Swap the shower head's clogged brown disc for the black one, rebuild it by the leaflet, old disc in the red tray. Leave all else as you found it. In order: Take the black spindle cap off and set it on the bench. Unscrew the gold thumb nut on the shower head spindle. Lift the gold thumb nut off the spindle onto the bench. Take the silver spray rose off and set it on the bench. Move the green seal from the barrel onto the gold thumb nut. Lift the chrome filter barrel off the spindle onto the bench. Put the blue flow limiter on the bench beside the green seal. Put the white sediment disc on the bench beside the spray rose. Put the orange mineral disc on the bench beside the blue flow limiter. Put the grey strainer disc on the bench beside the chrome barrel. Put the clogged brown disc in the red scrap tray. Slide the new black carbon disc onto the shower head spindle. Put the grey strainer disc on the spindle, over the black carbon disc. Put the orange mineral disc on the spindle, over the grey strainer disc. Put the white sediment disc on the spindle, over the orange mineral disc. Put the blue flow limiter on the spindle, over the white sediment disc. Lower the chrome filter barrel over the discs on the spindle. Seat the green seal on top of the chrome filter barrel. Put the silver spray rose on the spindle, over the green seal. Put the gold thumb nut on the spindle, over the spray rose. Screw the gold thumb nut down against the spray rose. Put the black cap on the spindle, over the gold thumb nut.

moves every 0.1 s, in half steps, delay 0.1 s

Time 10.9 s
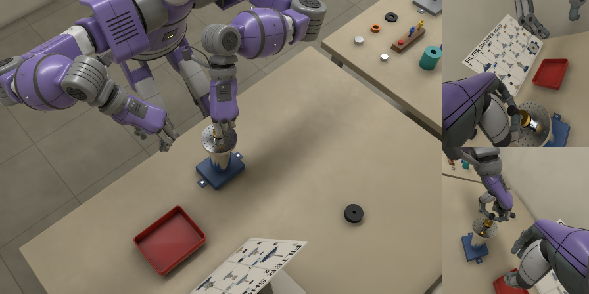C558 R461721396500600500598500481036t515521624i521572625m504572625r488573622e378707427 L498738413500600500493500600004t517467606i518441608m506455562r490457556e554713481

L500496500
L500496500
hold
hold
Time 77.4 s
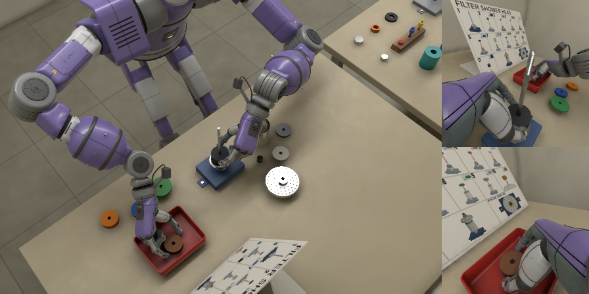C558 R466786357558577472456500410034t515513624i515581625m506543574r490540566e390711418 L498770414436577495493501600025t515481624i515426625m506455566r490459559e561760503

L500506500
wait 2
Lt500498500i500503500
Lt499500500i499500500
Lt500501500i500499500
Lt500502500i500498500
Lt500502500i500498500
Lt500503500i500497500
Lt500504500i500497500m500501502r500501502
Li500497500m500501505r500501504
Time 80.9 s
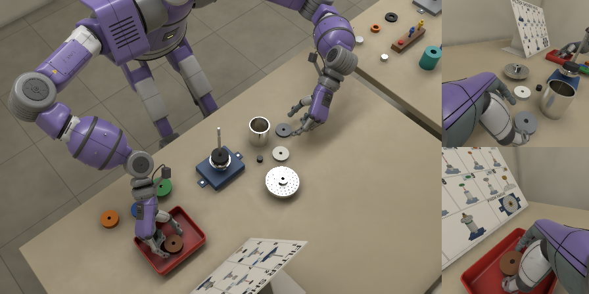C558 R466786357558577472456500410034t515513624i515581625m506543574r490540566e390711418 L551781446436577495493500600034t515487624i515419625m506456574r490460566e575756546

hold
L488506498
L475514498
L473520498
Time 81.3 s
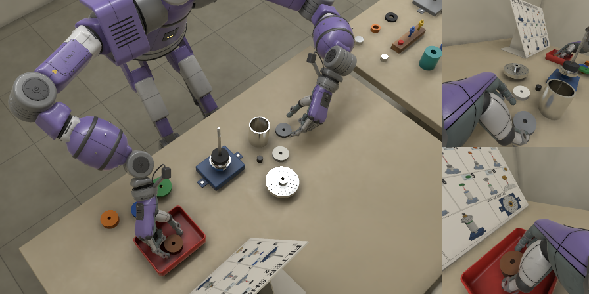C558 R466786357558577472456500410034t515513624i515581625m506543574r490540566e390711418 L549783446436577495493500600034t515487624i515419625m506456574r490460566e575757546

L480522499
L488522500
L494520501
hold
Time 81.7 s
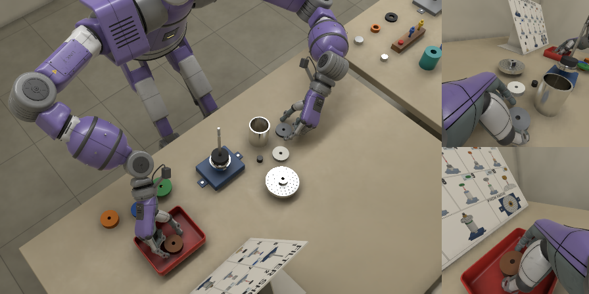C558 R466786357558577472456500410034t515513624i515581625m506543574r490540566e390711418 L545787446436577495493500600034t515487624i515419625m506456574r490460566e574759546

L500504500
Lt499500500
Lt499495500i500505500
hold
Li500505500
Lt499496500i500505500
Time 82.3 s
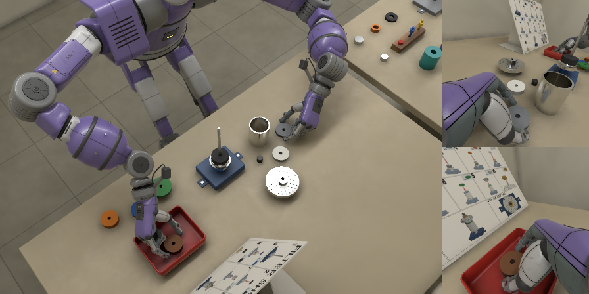C558 R466786357558577472456500410034t515513624i515581625m506543574r490540566e390711418 L545787446436577495493500600029t516484624i515423625m506456574r490460566e574759546

Lt499496500i500505500
Lt499500500i499500500
Lt499496500i500503500
Lt500495499i501505499m500500497r500500497
Lt500493499i501506499
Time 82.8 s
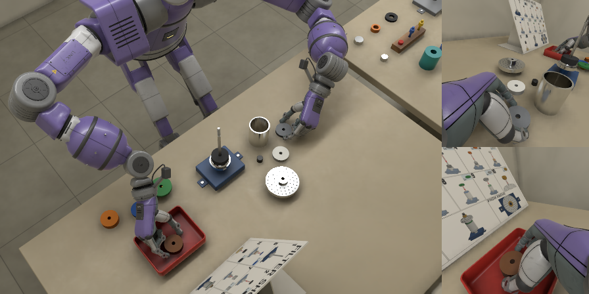C558 R466786357558577472456500410034t515513624i515581625m506543574r490540566e390711418 L545787446436577495493500600027t516483625i515425625m506456574r490460565e574759546

Li501507499m500500497r500500497
Li500506499m500500497r500500497
hold
Lm500500497r500499498
R500488500 L500488500
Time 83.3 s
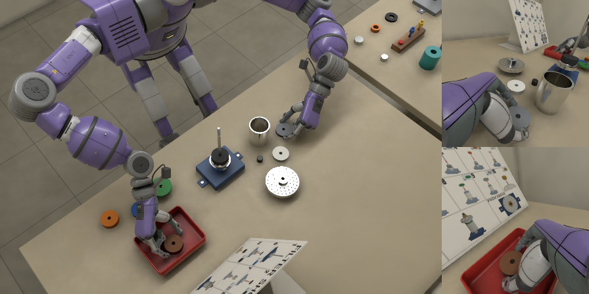C558 R466786357558577472456500410034t515513624i515581625m506543574r490540566e390711418 L545787446436577496493500600026t516483624i515426625m507456569r490460561e574759546

R498464500 L500464498
R482446505500492500500 L489438492
R457444511500482500500 L471420482
R445456512500474500500 L455412470
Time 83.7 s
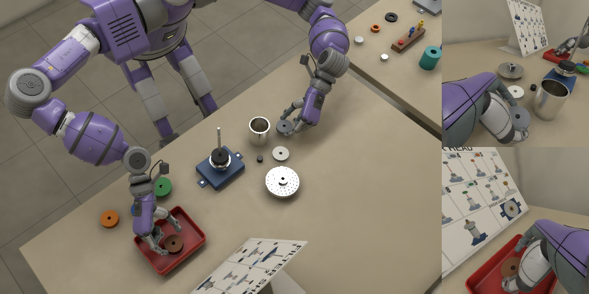C558 R463777358559577474459500409034t515513624i515581625m506543574r490540566e381710424 L544778445436577495493500600026t515483624i515426625m507456567r490459560e575756543

R449476514500468500500 L446414464m500500499r500499499
R453490513500466500500 L441420460e506476434
R451494511500466500500 L441420460
R451496511500464500500 L442420462
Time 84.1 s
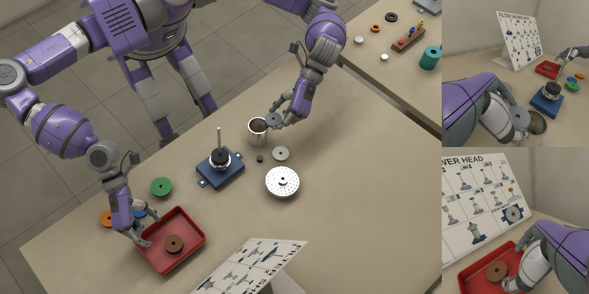C558 R452773361563577488481500402034t515513624i515581625m506543574r490540566e366721436 L532760437436577496493500600026t515483624i515426625m507456567r490458559e577751529

R449500512500464500500 L444424462
R446502514500464500500 L444424462
R444500515500464500500 L444424462
R444500515498462502500 L439422461
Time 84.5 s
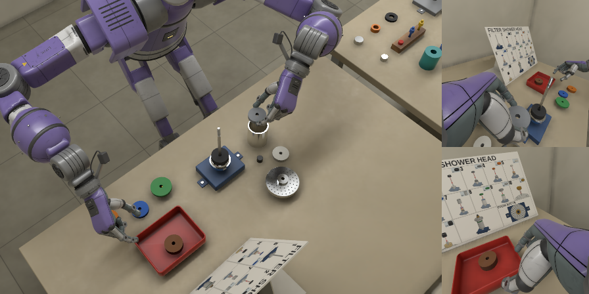C558 R441772365564576505507501400034t515513624i515581625m506543574r490540566e360734446 L520743428436577496493500600026t515483624i515426625m507456567r490458559e574744513

R447500514498462500500 L437424457
R453502513500462500500 L433442456
R457504512500464500500 L426472450
R453508513500466500500 L435502455
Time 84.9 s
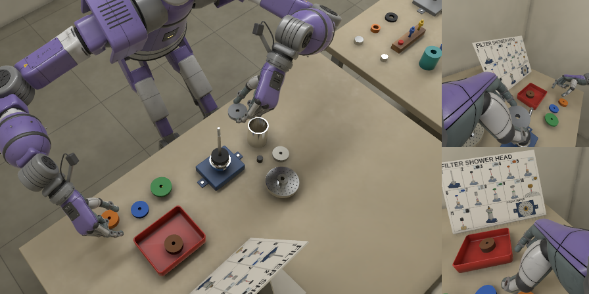C558 R430772368560577522534500406034t515513624i515581625m506543574r490540566e360739447 L506729419436577496493500600026t515483624i515426625m507456567r490458559e567736496

R444516517500466500500 L460526474
R448524516500470500500 L484530490
R469536511500482500500 L495518497
R486536504500492502500 Le503498504
